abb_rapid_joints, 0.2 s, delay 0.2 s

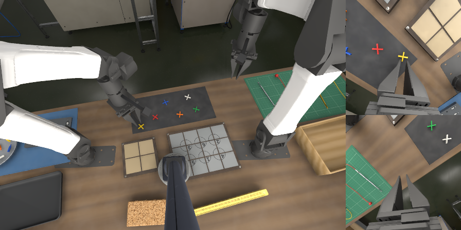R joints 8 16 95 81 85 25, 306 -233 99, -22 6 -97, 31 95 -2, 15. L joints 35 -6 137 54 77 76, 170 125 25, -19 -15 -97, -66 75 1, 15. Camera -78 7 571, 45 -2 -89, -4 -100 0
T_ROB_R: MoveAbsJ [7.7,16.0,95.0,81.2,85.1,25.4], vmax, fine, tool0;
T_ROB_R: g_MoveTo 15.0;
T_ROB_L: MoveAbsJ [34.9,-6.3,136.6,53.6,76.9,76.2], vmax, fine, tool0;
T_ROB_L: g_MoveTo 14.6;

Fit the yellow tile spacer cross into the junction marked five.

T_ROB_L: MoveAbsJ [34.9,-6.2,136.8,52.6,76.8,76.0], vmax, fine, tool0;
